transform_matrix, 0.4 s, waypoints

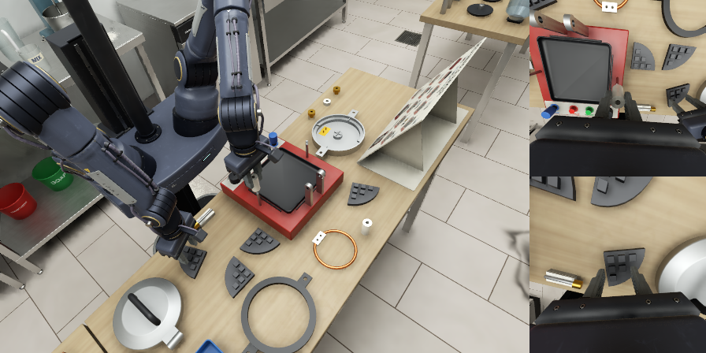R 353 -190 884, 0 1 -100, 37 -93 0, 46. L 423 33 1018, 0 0 -100, -2 -100 0, 23. Base. Camera 848 -299 1692, -47 41 -78, 76 64 -12
right matrix: 0.930 0.368 0.002 0.353 0.368 -0.930 0.006 -0.190 0.004 -0.005 -1.000 0.884; gripper: 0.046
left matrix: 1.000 -0.019 -0.004 0.423 -0.019 -1.000 0.003 0.033 -0.004 -0.003 -1.000 1.018; gripper: 0.023
base: 0.000 0.000 0.000

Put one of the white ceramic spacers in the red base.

left matrix: 1.000 -0.019 -0.004 0.423 -0.019 -1.000 0.003 0.035 -0.004 -0.003 -1.000 1.013; gripper: 0.000
